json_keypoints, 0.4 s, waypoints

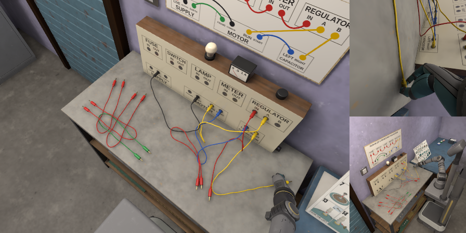R 596 -237 811, 53 -41 -74, 61 79 0, 0, tips 13 32 104, 13 52 106, 6 37 55. Base. Camera 143 -58 1739, 40 32 -86, 62 -79 0
{"arm": {"points": [532.1, -187.8, 900.4, 589.5, -244.8, 811.1, 601.8, -228.9, 811.2], "thumb": [12.8, 31.6, 104.2], "index": [12.8, 51.7, 106.1], "middle": [5.5, 37.1, 55.0]}, "base": [0.0, 0.0, 0.000]}

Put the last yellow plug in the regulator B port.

{"arm": {"points": [521.5, -176.6, 960.6, 583.0, -227.5, 870.5, 593.7, -210.6, 870.4], "thumb": [13.3, 37.6, 102.3], "index": [14.5, 41.0, 102.8], "middle": [5.5, 38.1, 52.7]}}
